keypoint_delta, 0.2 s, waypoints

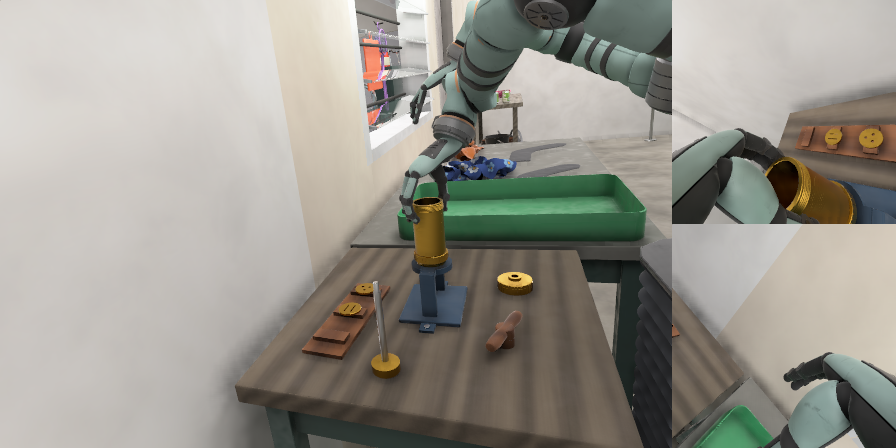R 211 97 952, 0 100 0, -95 0 30, 81, tips 13 -10 103, 18 89 104, 3 90 105. L 121 214 667, 0 100 0, 86 0 51, 54, tips 13 -6 105, 17 -73 105, 3 -72 105. Camera 391, -4 31 95, 99 14 0

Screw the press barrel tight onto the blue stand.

R500500500500501500500500500 L501498502484501522513500475t500500500i501500500m500500500
